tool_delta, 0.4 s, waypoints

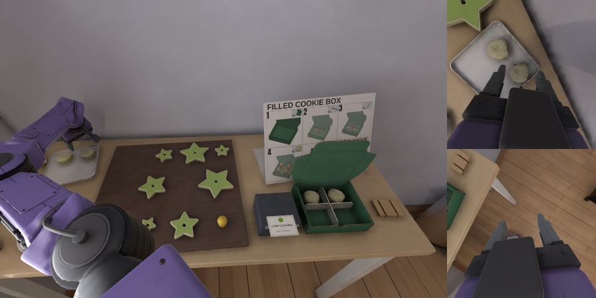R 509 481 4, 34 88 33, 69 0 -72, 66. L -570 582 621, -38 88 27, 57 0 82, 66. Base. Head 46 45. Camera 668, 0 71 71, 100 0 0

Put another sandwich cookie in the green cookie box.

R500500500 L474499550 E499500
